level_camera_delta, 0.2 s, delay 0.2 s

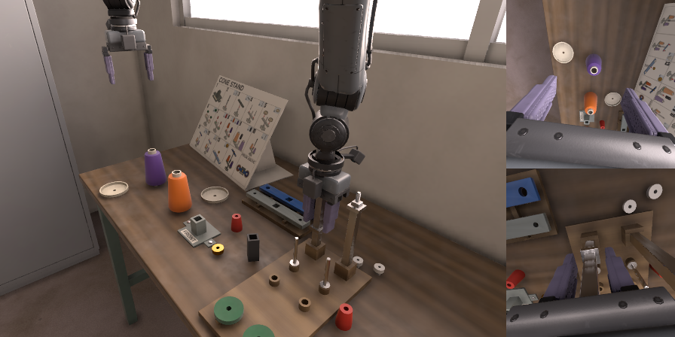R 143 422 575, 0 100 0, 67 0 -74, 42. L -342 198 940, 0 100 0, 87 1 50, 94. Base. Camera 528, 0 46 89, 100 -1 0

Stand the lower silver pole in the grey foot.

R500500500500500500458 B500500500
